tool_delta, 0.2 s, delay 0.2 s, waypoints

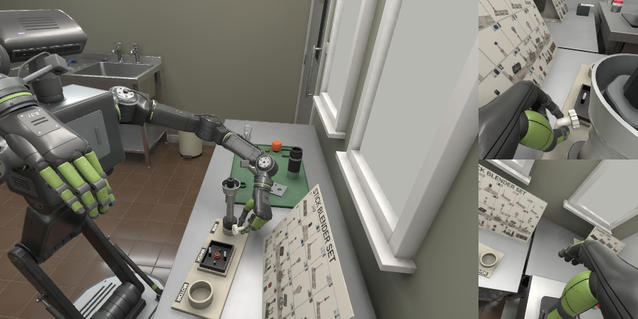R -245 279 357, 0 100 0, 92 0 -39, 96, tips 15 -12 123, 21 106 124, 4 106 125, -13 107 122, -28 104 102. L 32 649 666, -57 79 -24, -40 -1 92, 3, tips 15 -34 124, 16 -60 125, 7 -44 68, -10 -41 60, -21 -40 54. Base. Camera 721, 2 51 86, 100 -3 0

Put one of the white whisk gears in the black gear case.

R499500500500500500500 L485522455501452501497t500496499i501504499m500500500r500500499l499500499 B500500500
